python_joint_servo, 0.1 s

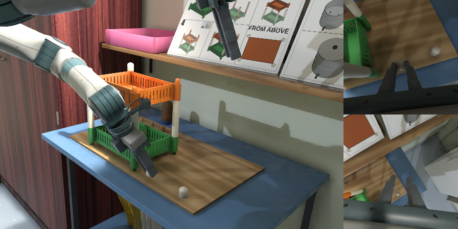R joints 115 60 -103 123 -96 99 -69, 548 -396 1164, 24 -30 -92, -78 -62 0, 31. L joints 64 -7 -107 98 31 -83 95, 478 -206 810, 47 -17 -86, -35 -94 0, 24. Torso joints 782. Base. Camera -186 -693 1275, 80 50 -34, 55 -84 4
right.servo_j([2.012, 1.050, -1.806, 2.144, -1.681, 1.729, -1.209])
right.gripper.move(0.031)
left.servo_j([1.113, -0.116, -1.873, 1.714, 0.545, -1.446, 1.659])
left.gripper.move(0.024)
torso.move(0.782)
base.move(0.000, 0.000, 0.000)

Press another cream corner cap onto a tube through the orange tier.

right.servo_j([2.013, 1.050, -1.805, 2.143, -1.679, 1.730, -1.209])
left.servo_j([1.182, -0.104, -1.828, 1.845, 0.611, -1.538, 1.683])
left.gripper.move(0.000)
torso.move(0.781)
